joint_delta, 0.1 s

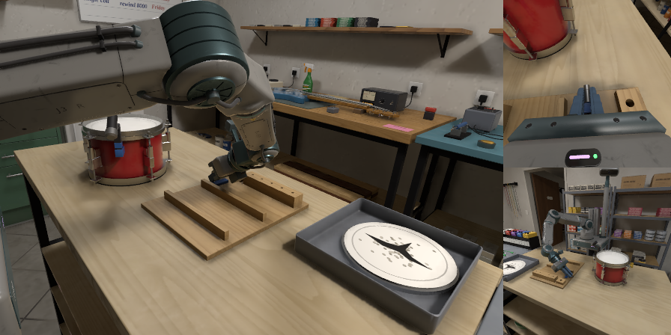R joints 29 73 50 83 4 42 77, 639 175 27, -4 76 -64, 100 6 1, 10. Torso joints 573. Base. Camera 198 -491 381, 60 70 -37, 77 -63 6

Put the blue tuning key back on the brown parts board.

R499475500508507508513490 B500500500
